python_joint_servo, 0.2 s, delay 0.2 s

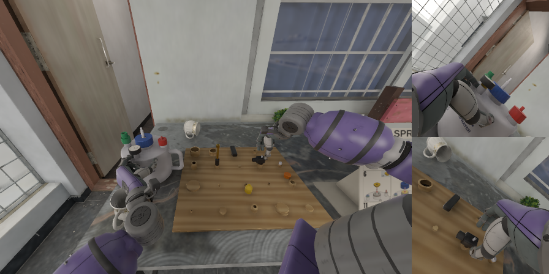R joints 144 123 -103 120 55 -72 48, 319 -577 91, 0 -1 -100, 67 -74 0, 45, tips 15 16 125, 23 77 125, 7 76 125, -10 40 66. L joints 85 3 -80 90 -39 -66 160, 593 -202 132, 60 -79 -12, -79 -57 -21, 41, tips 18 -8 124, 15 -86 125, 6 -44 74, -10 -40 66. Torso joints 287. Base. Head -48 31. Camera 182 -67 443, 58 -64 -51, -74 -67 0
right.servo_j([2.508, 2.144, -1.797, 2.099, 0.967, -1.257, 0.844])
right.gripper.move(0.045)
right.move_thumb(0.015, 0.016, 0.125)
right.move_index(0.023, 0.077, 0.125)
right.move_middle(0.007, 0.076, 0.125)
right.move_ring(-0.010, 0.040, 0.066)
left.servo_j([1.488, 0.045, -1.401, 1.579, -0.680, -1.143, 2.792])
left.gripper.move(0.041)
left.move_thumb(0.018, -0.008, 0.124)
left.move_index(0.015, -0.086, 0.125)
left.move_middle(0.006, -0.044, 0.074)
left.move_ring(-0.010, -0.040, 0.066)
torso.move(0.287)
base.move(0.000, 0.000, 0.000)
head.move(-0.838, 0.535)

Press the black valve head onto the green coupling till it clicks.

right.servo_j([2.516, 2.152, -1.886, 2.091, 0.908, -1.193, 0.880])
right.gripper.move(0.032)
right.move_thumb(0.015, 0.023, 0.124)
right.move_index(0.023, 0.070, 0.125)
right.move_middle(0.006, 0.068, 0.125)
right.move_ring(-0.010, 0.041, 0.066)
left.servo_j([1.487, 0.044, -1.399, 1.578, -0.672, -1.145, 2.792])
left.gripper.move(0.040)
left.move_index(0.013, -0.085, 0.125)
torso.move(0.286)
head.move(-0.836, 0.535)
